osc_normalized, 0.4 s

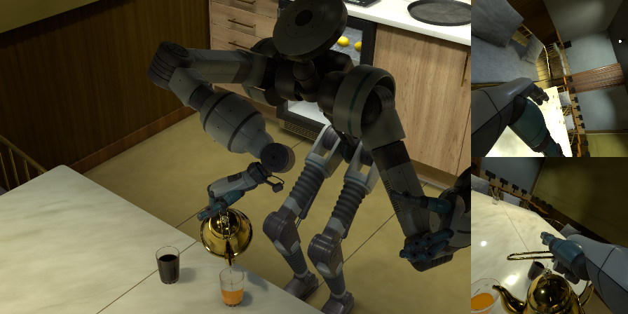R 710 97 935, 26 -12 -96, 65 -71 27, 0, tips 84 118 98, 33 58 74, 7 55 67. L 623 598 1135, 72 -69 11, -67 -64 38, 119, tips 21 13 152, 30 -130 154, 6 -130 154. Camera 1731 1066 2050, -63 -56 -54, -65 76 -2

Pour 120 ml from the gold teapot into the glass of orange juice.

[0.011, 0.015, 0.019, -0.067, 0.067, 0.001, 1.00, 0.000, 0.000, 0.000, 0.000, 0.000, 0.000, 0.000, 0.000, 0.000, 0.002, -0.003, 0.000, 0.000, 0.000, 0.000, -1.00, 0.000, 0.000, 0.000, 0.000, 0.000, 0.000, 0.000, 0.000, 0.000]
